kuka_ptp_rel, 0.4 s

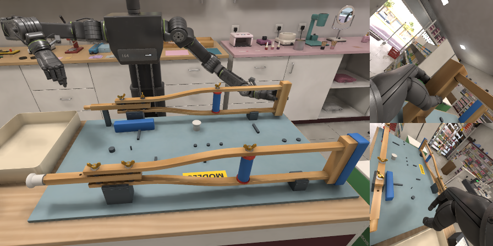R joints 110 72 -100 117 100 -59 1, 472 -230 265, 0 0 -100, 71 70 0, 9, tips 12 24 104, 13 54 105, 6 36 63, -8 34 56, -18 33 50. L joints 149 142 -146 84 68 20 66, 376 672 111, 100 1 6, 2 -99 -12, 31, tips 15 -17 104, 13 -61 105, 4 -60 105, -8 -36 47, -18 -35 43. Torso joints 789. Base. Camera 1203 166 551, -83 5 -55, 7 100 -1

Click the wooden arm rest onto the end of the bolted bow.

R: PTP_REL {A1 -0.04, A2 -0.16, A3 -0.02, A4 -0.15, A5 0.00, A6 0.02, A7 0.00}
R: GRIP(8.9)
L: PTP_REL {A1 0.30, A2 2.87, A3 0.91, A4 3.21, A5 1.35, A6 -1.53, A7 -4.16}
L: GRIP(15.9)
L: SET_thumb({thumb_x -0.9, thumb_y -0.3, thumb_z 0.9})
L: SET_middle({middle_x -0.3, middle_y 1.0, middle_z -0.8})
